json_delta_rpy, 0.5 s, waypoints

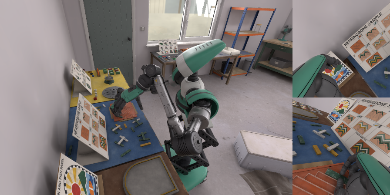R 585 -86 9, -15 34 -93, 40 88 26, 4, tips 18 33 107, 18 58 109, 6 45 62, -10 42 56, -22 42 50. L 445 319 404, 0 0 -100, -98 -19 0, 96, tips 15 12 123, 21 -106 124, 4 -106 125, -13 -107 122, -28 -104 102. Base. Camera 383 881 837, -2 -84 -55, -100 1 3

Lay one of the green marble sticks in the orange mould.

{"right": {"position": {"x": 0.1, "y": -0.6, "z": -0.1}, "grip": 0.10, "thumb": {"thumb_x": -0.1, "thumb_y": -4.9, "thumb_z": -0.2}, "index": {"index_x": -0.1, "index_y": 3.1, "index_z": 0.2}, "middle": {"middle_x": 0.0, "middle_y": 0.0, "middle_z": -0.1}, "ring": {"ring_x": -0.5, "ring_y": -0.5, "ring_z": 0.6}, "little": {"little_x": 0.4, "little_y": 0.0, "little_z": -0.1}}, "left": {"position": {"x": 0.0, "y": -0.3, "z": 0.1}}, "base": {"forward": -0.1, "left": 0.2, "turn_left": 0.0}}
